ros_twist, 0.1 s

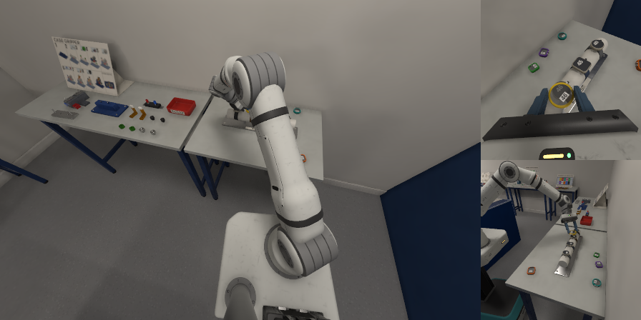R 692 169 135, 36 -60 -71, -85 -53 1, 50. Camera -5 156 679, 55 5 -83, 9 -100 0

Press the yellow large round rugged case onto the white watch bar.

twist: {linear: {x: 0.015, y: -0.030, z: -0.024}, angular: {x: 0.00, y: 0.00, z: 0.00}}
gripper: {position: 0.036}
